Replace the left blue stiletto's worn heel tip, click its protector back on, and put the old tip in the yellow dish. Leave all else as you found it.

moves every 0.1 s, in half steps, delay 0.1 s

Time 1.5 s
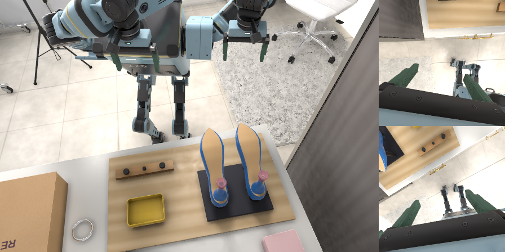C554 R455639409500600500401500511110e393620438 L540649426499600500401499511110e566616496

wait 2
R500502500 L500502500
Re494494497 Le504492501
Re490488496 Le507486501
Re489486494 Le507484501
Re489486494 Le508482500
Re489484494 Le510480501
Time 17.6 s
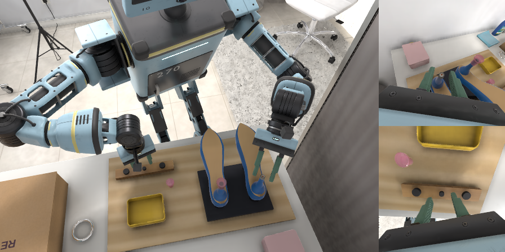C554 R450707360500600500411501455044e374636356 L543675329467563429409500542035e590677430

R501524496
R501518498
R501510498
hold
R500500500
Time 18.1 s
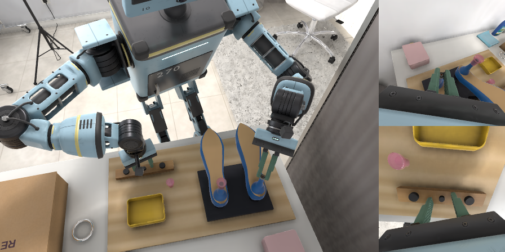C554 R450712360500600500411501455044e375638355 L543675329467562429409500542012e590677430

hold
R500500500499500502460
R500500500499500502460
R500500500500500500460
R500500500500500500471
hold
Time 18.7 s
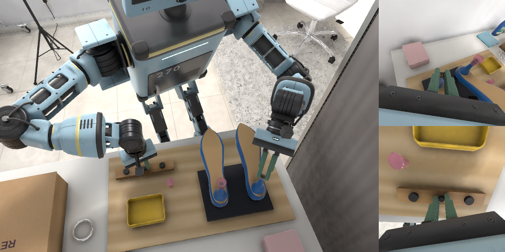C554 R450712360500600500411500455013e375638355 L543675329467562429409500542012e590677430

hold
R500496500 L500498500
R500468500 L500482500
R503436499 L500462500
R514412497 L503446508
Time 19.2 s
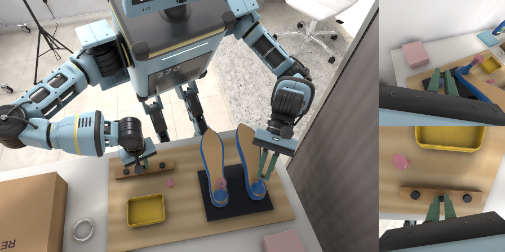C554 R450707359500600500411500455012e375637355 L543675329468563430409500542012e590677429

R527404496e522454487 L511450521
R549410489e543450474 L523478546
R569418482e564452467 L535488570
R581426480e576452465 L541492587
R583432479500500500500 L543494592
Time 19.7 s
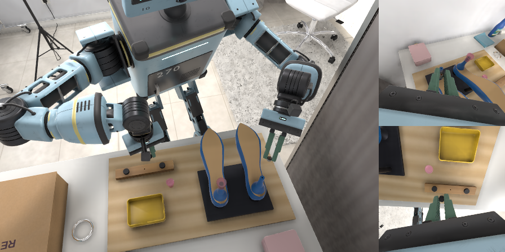C554 R462684356499600500411500455012e383626351 L549665340468562428409501541012e596674434

R586434478 L544492595
R586438478 L545494593
R591448476 L544494590
R596458473 L540494584
R600470470e595480492 L530496566
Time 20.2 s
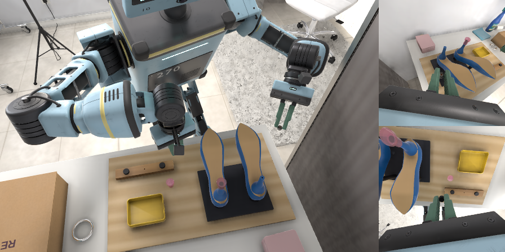C554 R486668350499600500411500455012e406616345 L561662365468562428409501541012e608674457

R600478469e595482499 L521498545
R601490467e595490503 L511498521
R604498466 L502500505502500501500
R604502466 L500500500
R604504466
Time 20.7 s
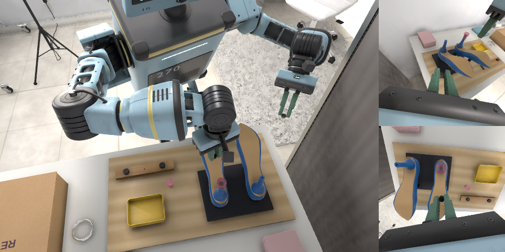C554 R513663342499600501411500455012e434613344 L565662373467562429409500541012e612672468

R604504466
R601504467
R589506470
R572510475
R546516482
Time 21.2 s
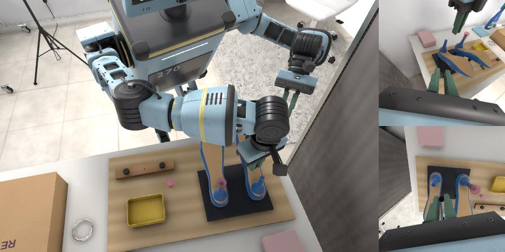C554 R539664334499600501411500455012e463617353 L565662373467562429409500541012e612672468

R523522490
R509524493
R504524495
R501516498
R500506500
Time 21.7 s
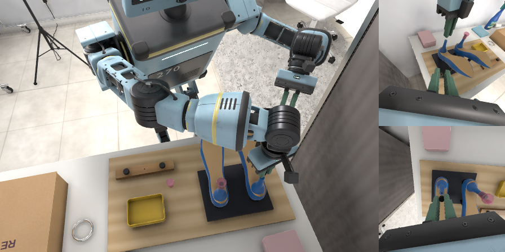C554 R545670332500600500411500455012e472621357 L565662373467562429409500541012e612672468

hold
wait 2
R501504498
R501508498
R500512500
R500514500
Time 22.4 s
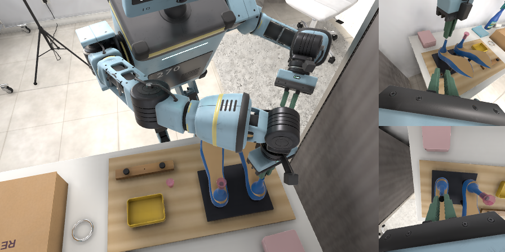C554 R545671332500600500411500455012e472622357 L565662373467562429409500541012e612672468

R498516499
R498514499
R500508500
R500504500
hold
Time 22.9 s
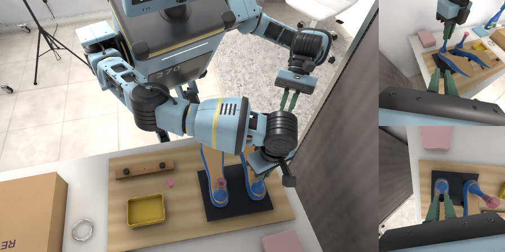C554 R545674332500600500411500455012e471623356 L565662373467562429409500541012e612672468

hold
R500512500
R500522500
R500526500
R500528500500500500500
R500524500
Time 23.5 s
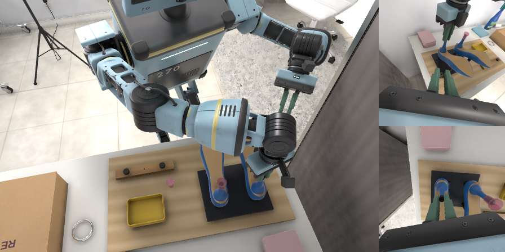C554 R545676332500600500411500455012e471624356 L565662373467562429409500541012e611672468

R500520500
R500510500
R500500500
R500498500
hold
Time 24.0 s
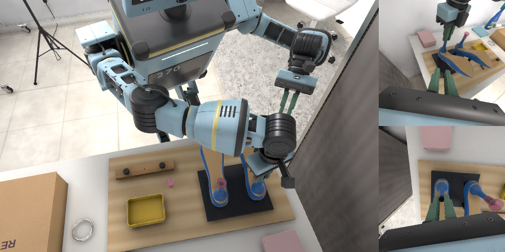C554 R545676332500600500411500455012e471624356 L565662373467562429409500541012e612672468

hold
hold
R500498500500500500540
hold
R500498500
hold
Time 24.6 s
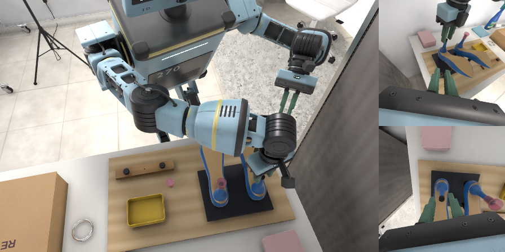C554 R545676332500600500411500455039e471624356 L565662373467562429409500541012e612672468

hold
hold
R500494500
R497468501
R488444502
R459450505
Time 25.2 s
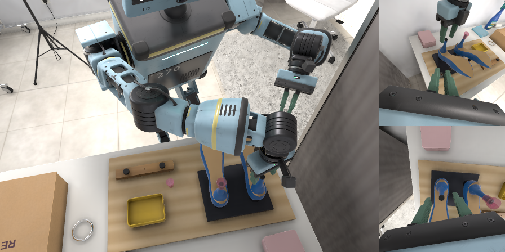C554 R544673332500600500411500455052e471623356 L565662373467562429409500541012e612672468

R427472510e414468457
R407486513e393472454
R397492516e388482458
R393500516e385490465 L500500500
R392502518e385494474
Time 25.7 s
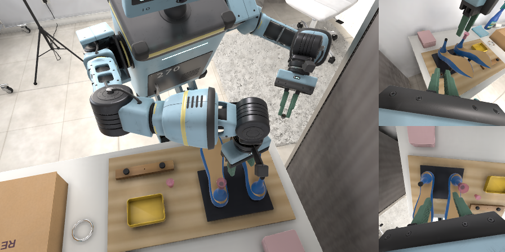C554 R525665335500600499411500455052e449615347 L565662373467562429409500542012e611672468

R393512520e389502482
R394518523e392504490
R396524524
R396530524
R403544522
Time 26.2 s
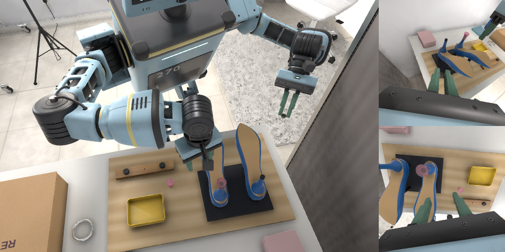C554 R497668340501600499411500455052e420615343 L565662373467562429409500542012e612672468

R413562520
R431580516
R451592511e455540506
R470598505e476536501
R485598500
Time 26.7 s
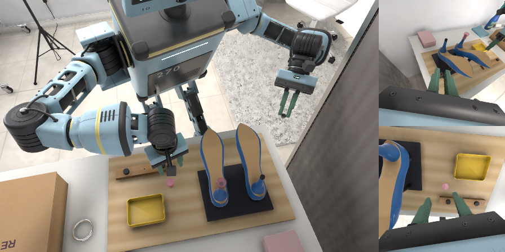C554 R477686345500600500411500455052e399625344 L565662373467562429409500541012e611672468

R491582501
R494560500
R498532499
R500514500
hold
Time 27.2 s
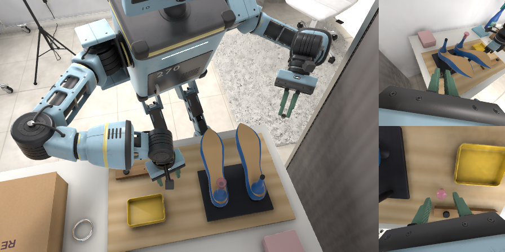C554 R474705345500600500411500455052e399633344 L565662373467562429409500541012e611672469

hold
R500514500
R500528500
R500532500
R500524500
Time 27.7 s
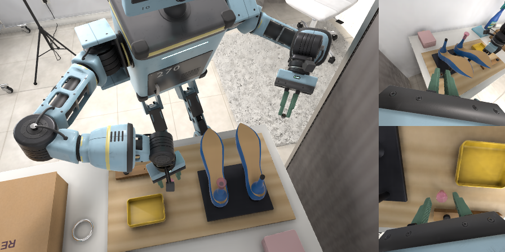C554 R474709345500600500411500455052e399635343 L565662373467562429409500541012e611672469

R500514500
hold
hold
R500500500500500500460
R500500500500500500460
R500500500500500500460
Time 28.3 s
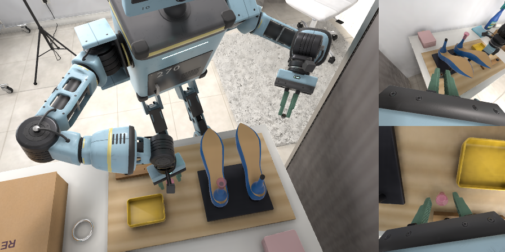C554 R474711345500600500411500455052e399636343 L565662373467562429409500541012e611672469

R500500500500500500462
hold
hold
R500494500
R502466501
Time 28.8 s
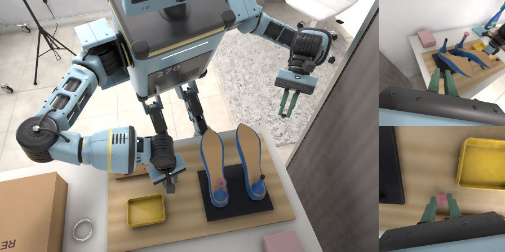C554 R474711345500600500411500455026e399636343 L565662373467562429409500541012e611672469

R504436500e495466502
R506410500e499454504
R506396500e498450506
R511390500e502450505
R518394498e511454504
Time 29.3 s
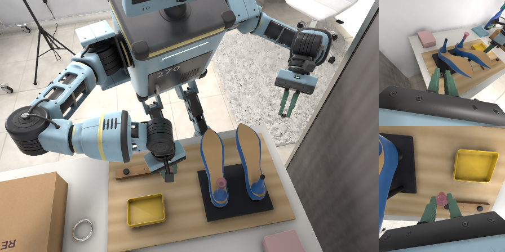C554 R476690345501600499411500455026e398628344 L565662373467562429409500542012e611672468

R533400493e532456500
R551408490e550452498
R570424485
R587442480
R598456476
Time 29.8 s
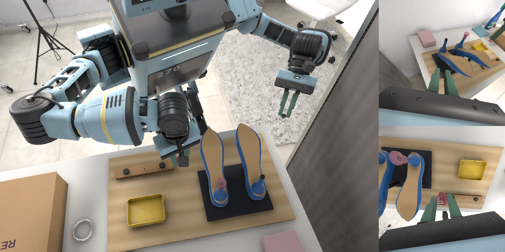C554 R489666342500600500411500455026e409615344 L565662373467562429409500541012e611672468

R602470476
R606480477
R605486479
R607494480
R608500482e613504529
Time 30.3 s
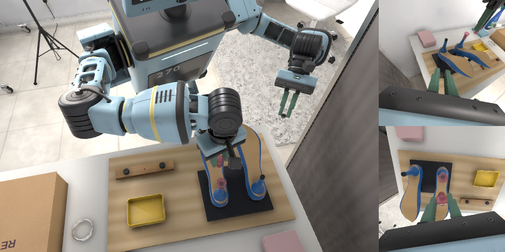C554 R516659336500600501411500455026e437612345 L565662373468562429409500541012e612672468

R604504483e612508538
R596504484e607510546
R576510487
R556514490
R533520492
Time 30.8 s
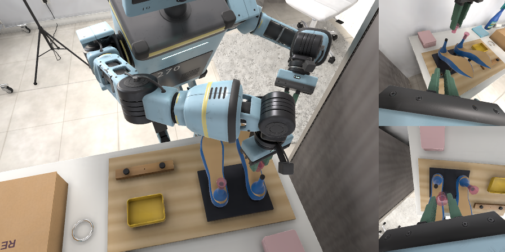C554 R541660333500600501411500455026e466614355 L565662373467562429409500541012e611672468

R517520494
R508522497
R503522499
R500514500
R501506498
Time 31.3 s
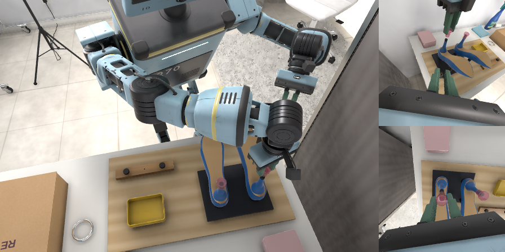C554 R545666332500600500411500455026e472618358 L565662373467562429409500541012e611672468

hold
R500500500
hold
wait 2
R500504500
R500510500
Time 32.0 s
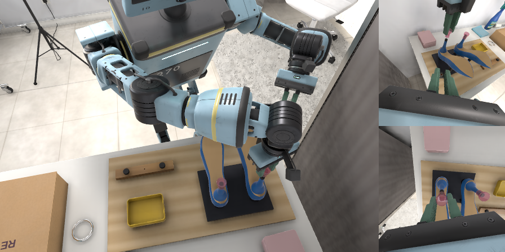C554 R545666332500600500411500455026e472619358 L565662373467562429409500541012e611672468

R500516500
R500516500
R500516500
R500516500
R500510500
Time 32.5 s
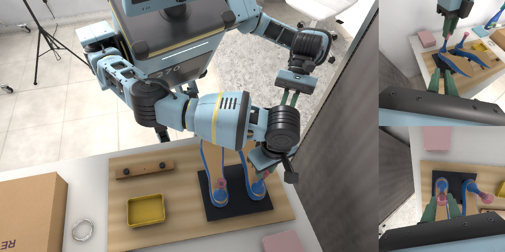C554 R545670332500600500411500455026e472620357 L565662373467562429409500541012e611672468

hold
hold
R500514500
R500526500
R500532500
R500528500
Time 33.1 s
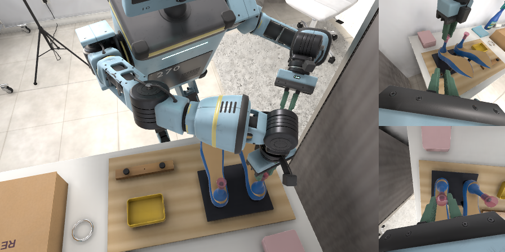C554 R545674332500600500411500455026e471622356 L565662373467562429409500541012e611672468

R500524500
R500522500
R500514500
R500506500
R500498500
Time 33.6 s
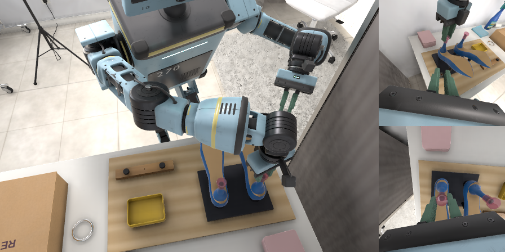C554 R545674332500600500411500455026e471623356 L565662373467562429409500541012e611672469

R500494500
R500492500
hold
hold
R500496500500500500526
hold
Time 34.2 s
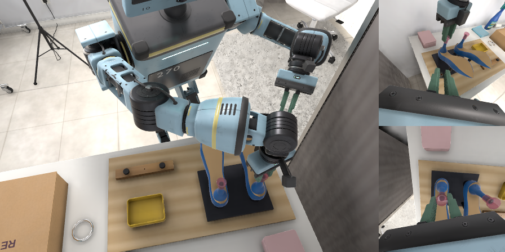C554 R545674332500600500411500455026e471623356 L565662373467562429409500541012e611672468

R499480502
R495464502
R478446502
R454444501 L495500496
R424462502 L475500482504490500500
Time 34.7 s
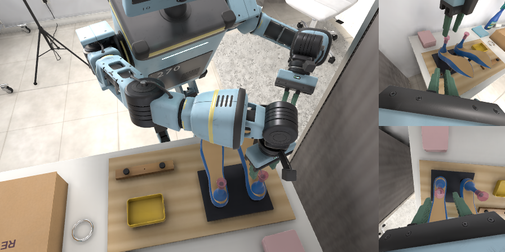C554 R542665332500600500411500455052e469619356 L565662373467562429409500542012e611672468

R405486501 L449500465510478497500
R394498501e385482459 L429498451512470496500
R394500501 L419496443512466498500
R395498504 L418496442512464498500
R397498505 L418496442512462498500
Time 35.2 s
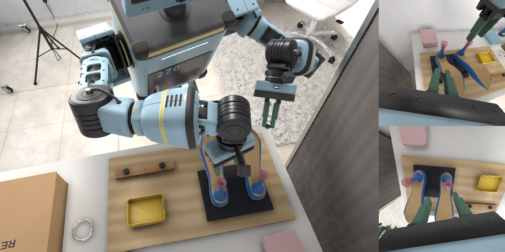C554 R516662333500600499411500455052e442613346 L548661361485569429402498520012e604671445

R395498504502500501500 L419496444512464498500
R395498504 L421496450512468498500e432442400
R400498504e403502505 L438498461510474497500e454432430
R410498505e413502509 L459498473505482498500e470444456
R431498505e434504510 L480498486502490501500e485472479
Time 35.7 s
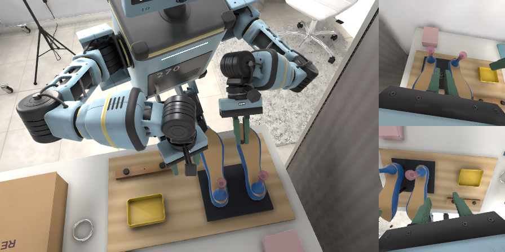C554 R488661334501600499411500455052e414613344 L529661349507576435400501490012e586659416

R452500503 L495500496
R477500499
R494500500
hold
hold
hold
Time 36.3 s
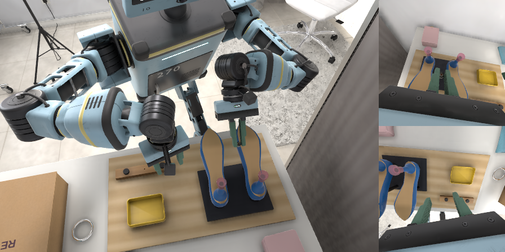C554 R480661334500600500411500455052e403614346 L527661348508576436401500488012e584655414

B499497499
B497493498
B494488497
B492483496
B490478495
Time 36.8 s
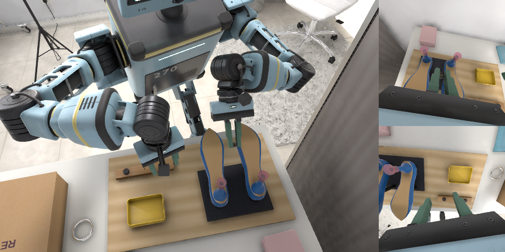C554 R475661334500600500410500456052e400614346 L523661347507576436401500488012e581655413

B488474494
B486471494
B485468493
B484466492
B483464491
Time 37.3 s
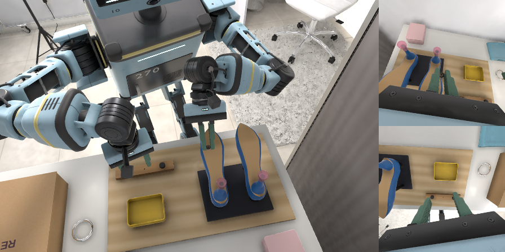C554 R455661334500600500409500458052e382614347 L503661346506576436400500491012e564655410

B482463491
B482463492
B483463492
B484464492
B484467492
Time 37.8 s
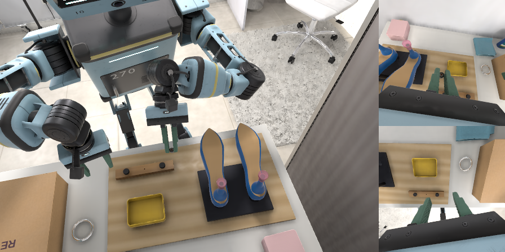C554 R429661334500600500408500461052e356614350 L477660344504576435400500494012e540655407

B485469493
B487472493
B489476494
B491480495
B493484497
